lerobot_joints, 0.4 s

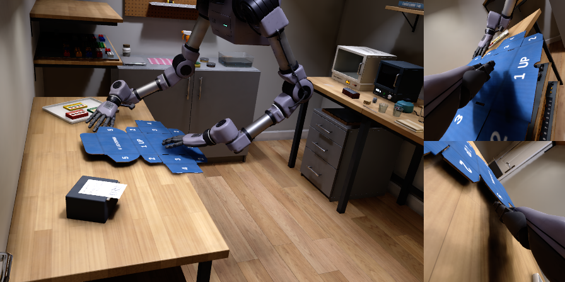R joints 9 11 51 -99 51 57, 505 -189 798, 39 14 -91, 33 90 28, 28, tips 55 104 75, 30 140 101, 5 153 102, -20 144 97, -44 119 89. L joints -41 1 94 -102 33 77, 205 102 802, 20 -19 -96, -72 64 -27, 29, tips 55 -104 74, 30 -143 97, 5 -153 102, -20 -144 97, -44 -119 89. Torso joints 660. Base. Camera 652 1407 1485, -36 -84 -40, -93 34 11
{"right_j1.pos": 9.2, "right_j2.pos": 11.5, "right_j3.pos": 51.2, "right_j4.pos": -99.3, "right_j5.pos": 50.9, "right_j6.pos": 56.7, "right_grip.pos": 29, "right_thumb_x.pos": 55.4, "right_thumb_y.pos": 103.9, "right_thumb_z.pos": 74.6, "right_index_x.pos": 29.9, "right_index_y.pos": 140.3, "right_index_z.pos": 100.8, "right_middle_x.pos": 5.0, "right_middle_y.pos": 153.4, "right_middle_z.pos": 102.0, "right_ring_x.pos": -20.1, "right_ring_y.pos": 144.4, "right_ring_z.pos": 97.4, "right_little_x.pos": -43.6, "right_little_y.pos": 119.1, "right_little_z.pos": 89.2, "left_j1.pos": -41.1, "left_j2.pos": 1.2, "left_j3.pos": 93.8, "left_j4.pos": -101.6, "left_j5.pos": 33.2, "left_j6.pos": 76.8, "left_grip.pos": 30, "left_thumb_x.pos": 55.2, "left_thumb_y.pos": -104.0, "left_thumb_z.pos": 74.1, "left_index_x.pos": 30.3, "left_index_y.pos": -143.0, "left_index_z.pos": 97.0, "left_middle_x.pos": 5.0, "left_middle_y.pos": -153.3, "left_middle_z.pos": 101.9, "left_ring_x.pos": -20.1, "left_ring_y.pos": -144.2, "left_ring_z.pos": 97.4, "left_little_x.pos": -43.6, "left_little_y.pos": -119.3, "left_little_z.pos": 88.9, "t1.pos": 660.4, "forward.pos": 0.0, "left.pos": 0.0, "turn_left.pos": 0.0}

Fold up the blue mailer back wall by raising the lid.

{"right_j1.pos": 9.2, "right_j2.pos": 11.5, "right_j3.pos": 51.1, "right_j4.pos": -99.2, "right_j5.pos": 50.9, "right_j6.pos": 56.6, "right_grip.pos": 28, "right_thumb_x.pos": 55.4, "right_thumb_y.pos": 104.3, "right_thumb_z.pos": 74.8, "right_index_x.pos": 29.9, "right_index_y.pos": 140.8, "right_index_z.pos": 99.8, "right_middle_x.pos": 5.0, "right_middle_y.pos": 153.1, "right_middle_z.pos": 102.5, "right_ring_x.pos": -19.8, "right_ring_y.pos": 144.2, "right_ring_z.pos": 97.9, "right_little_x.pos": -44.6, "right_little_y.pos": 122.0, "right_little_z.pos": 85.3, "left_j1.pos": -36.6, "left_j2.pos": 0.0, "left_j3.pos": 86.2, "left_j4.pos": -98.5, "left_j5.pos": 31.8, "left_j6.pos": 71.7, "left_grip.pos": 30, "left_thumb_x.pos": 55.2, "left_thumb_y.pos": -103.5, "left_thumb_z.pos": 74.9, "left_index_x.pos": 30.0, "left_index_y.pos": -142.6, "left_index_z.pos": 97.1, "left_middle_x.pos": 5.0, "left_middle_y.pos": -152.6, "left_middle_z.pos": 102.3, "left_ring_x.pos": -20.1, "left_ring_y.pos": -144.4, "left_ring_z.pos": 97.0, "left_little_x.pos": -44.6, "left_little_y.pos": -122.0, "left_little_z.pos": 85.3, "t1.pos": 660.5, "forward.pos": -0.1, "left.pos": 0.0, "turn_left.pos": 0.0}
